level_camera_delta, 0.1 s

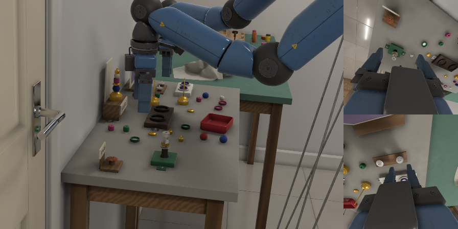R 19 522 2010, 3 100 0, 12 0 99, 34. L -44 427 1346, 0 100 0, -15 0 99, 94. Base. Camera 581, 2 32 95, 100 -7 0

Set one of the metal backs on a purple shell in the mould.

R486508502500499503500 L500500500 B500500500
